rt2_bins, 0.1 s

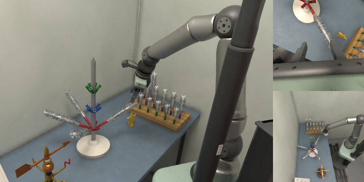R 456 183 284, 28 20 -94, 92 -33 20, 58. Base. Camera -441 520 787, 83 -33 -45, -33 -94 8

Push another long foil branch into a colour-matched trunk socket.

0 142 114 126 131 127 123 120 128 128 128
